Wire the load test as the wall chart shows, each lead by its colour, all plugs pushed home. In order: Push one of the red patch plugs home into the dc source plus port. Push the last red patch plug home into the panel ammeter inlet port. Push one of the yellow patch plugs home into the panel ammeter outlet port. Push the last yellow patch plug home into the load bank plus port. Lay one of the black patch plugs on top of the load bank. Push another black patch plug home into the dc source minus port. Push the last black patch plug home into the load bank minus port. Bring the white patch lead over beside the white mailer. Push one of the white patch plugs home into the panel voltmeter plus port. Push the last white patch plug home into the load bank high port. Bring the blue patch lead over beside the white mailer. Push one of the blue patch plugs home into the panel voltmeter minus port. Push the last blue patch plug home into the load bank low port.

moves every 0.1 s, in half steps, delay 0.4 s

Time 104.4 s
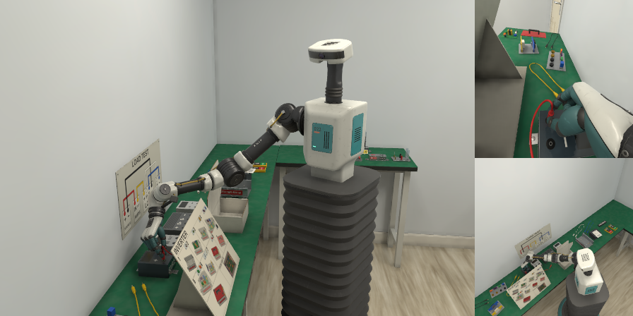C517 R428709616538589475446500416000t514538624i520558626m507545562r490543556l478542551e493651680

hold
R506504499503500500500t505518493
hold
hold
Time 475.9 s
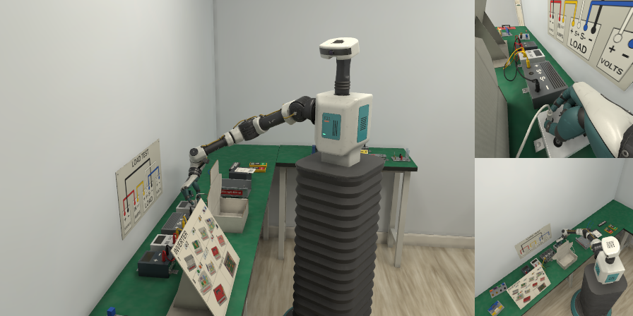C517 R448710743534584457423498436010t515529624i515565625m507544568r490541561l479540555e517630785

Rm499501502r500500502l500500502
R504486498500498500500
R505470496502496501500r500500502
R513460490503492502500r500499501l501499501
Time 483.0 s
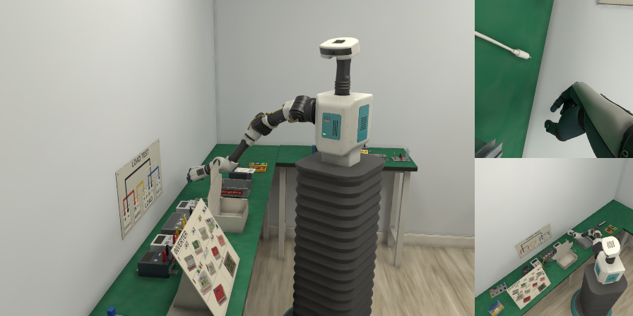C517 R438711819464555575411503455008t515530624i515563625m506544574r490541566l479539560e534627802

R529526429495458494500
R526522447496468495500
R515508471498484496500
R505498486
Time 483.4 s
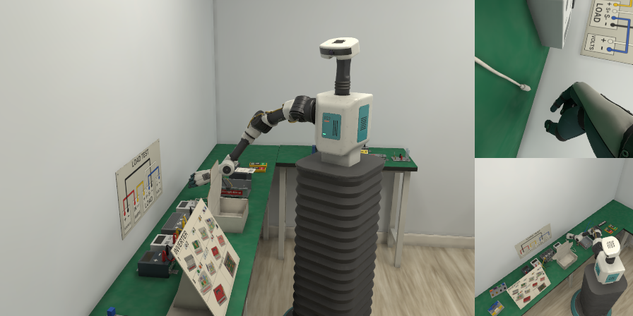C517 R439713800434552554434496425008t515530624i515563625m506544574r490541566l479539560e534625802

hold
hold
hold
hold
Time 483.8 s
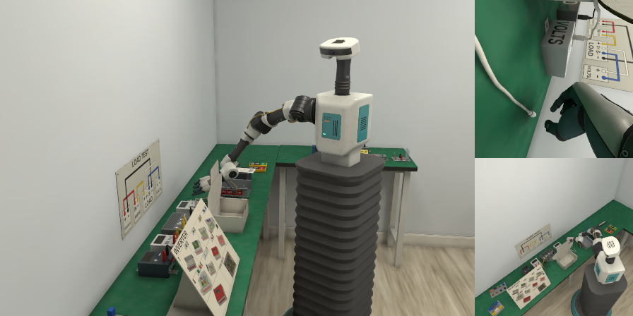C517 R444718789426555538453496412008t515530624i515563625m506544574r490541566l479539560e533625802

hold
R501494496
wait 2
R497504498499496502500
R495516504500492503500
R493520510500490503500
R493518510502490501500
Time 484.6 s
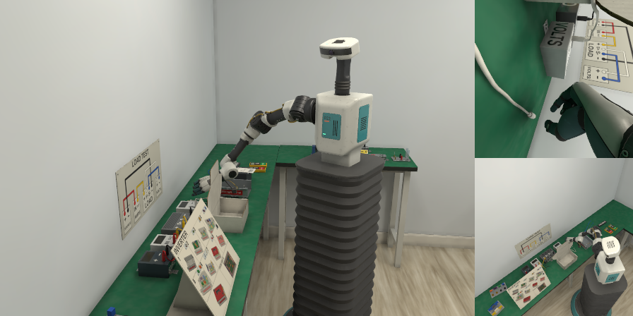C517 R444718789426556537453496412008t515530624i515563625m506544574r490541566l479539560e533625802

R494518508
R496520505500496500500
R500518500
R500516497
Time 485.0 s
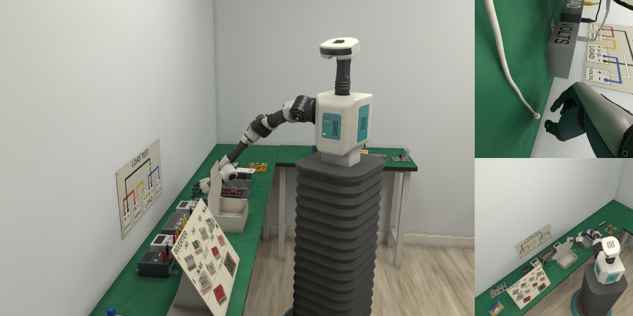C517 R442721790423555534457495410008t515530624i515563625m506544574r490541566l479539560e534630800

R502512497
R504508495
hold
hold
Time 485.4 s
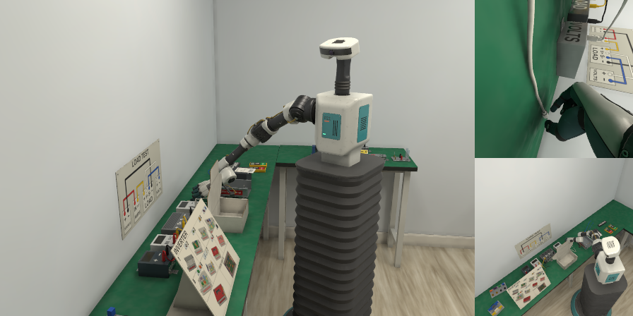C517 R441727791422554531460495408008t515530624i515563625m506544574r490541566l479539560e533635796

hold
R501496496
R501498496
R502500497
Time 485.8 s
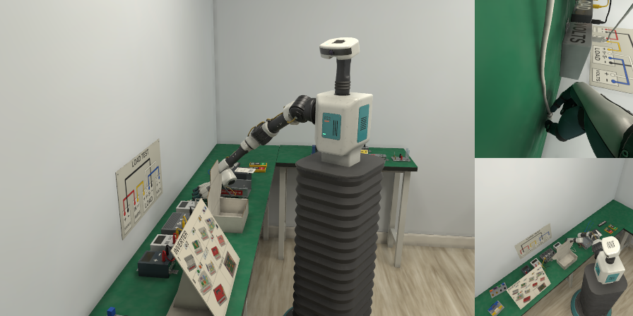C517 R441729791422554531460495408008t514530624i515563625m506544574r490541566l479539560e534638795

Rt502500501
Rt502504500i500496500
hold
Rt502505500i500496500
R501498498t502505500i501495500
R501500498t502505500i501494500
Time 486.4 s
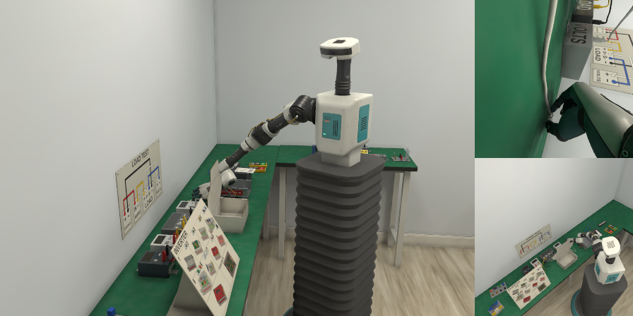C517 R441729791422554531460495408008t513530624i515563625m506544574r490541566l479539560e534639794

Rt502505500i501494500
Rt502502499i501496499
Rt502506498i501493497m500500498r500500498l500501498
Rt502508497i501491496m500500497r500500497l501500497
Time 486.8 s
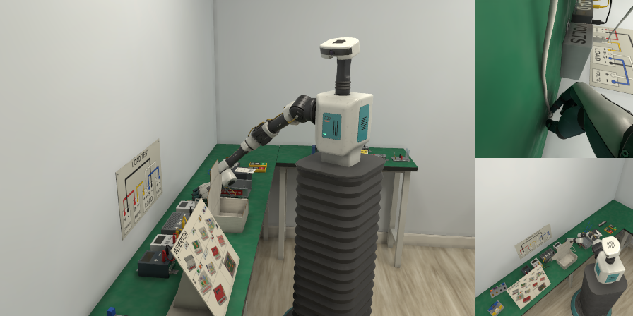C517 R441729791422554531460495408004t513533624i515561626m506543574r490541566l479539560e534639794

Rt502508498i502490497m500500497r500500497l501500497
Rm500500497r500500497l501500497
Rm500500497r500500497
hold
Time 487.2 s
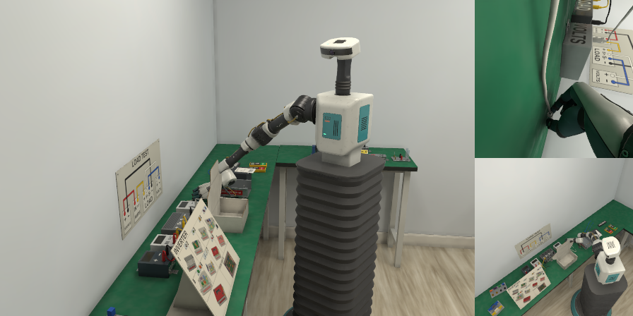C517 R441729791422554530461495408001t513535624i516559626m506544574r490541566l479539559e534639794

Rm500500497r500500497l500500498
hold
Rm500500497r500501497l500501498
hold
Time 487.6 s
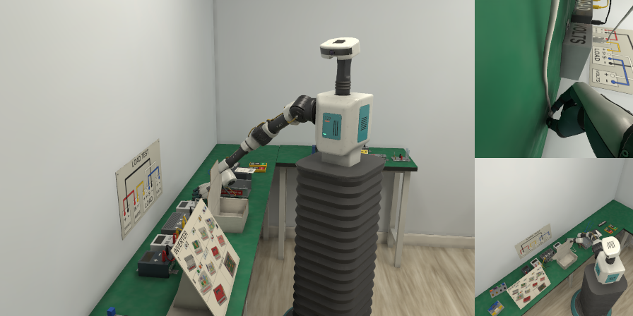C517 R441729791422554530461494408000t514536624i516559626m506544570r490540562l479539556e534639794

R501496498500500500500t502508498i502488496m500501498l500501499
R503492500t502514496i503483494r500501499l500501499
R504488501501500498500t502516494i503481492m500500498r500501499
R503482500t502515495i503484494m500500498r500501498l500501499
R502478497t502509497i502490496
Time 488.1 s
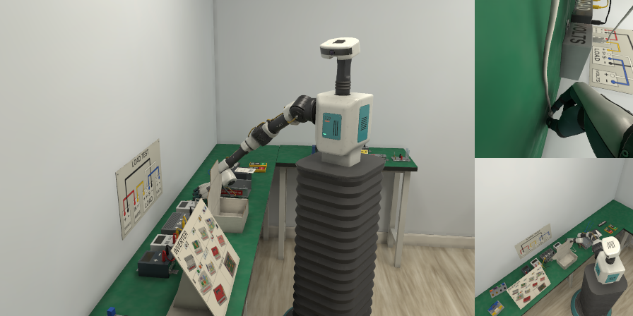C517 R441729791422554530461494408000t514536624i516559626m506544566r490541558l479540553e534639794

R502482497t501508498i501492498r499501499
Ri501492497
Rt501508498i501491497
hold
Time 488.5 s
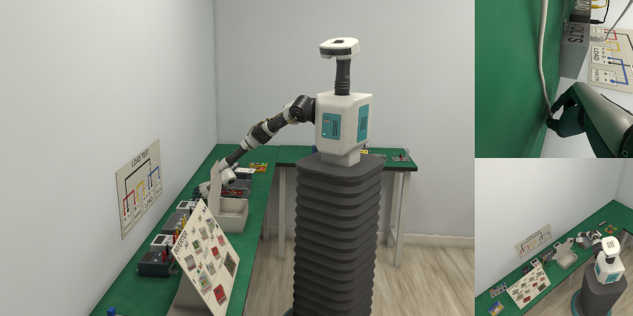C517 R441728792422555530461495408000t514536624i516557626m506545564r490542557l478541552e534637795

hold
R506468495
R508444496502504501500
R500438507503514502500
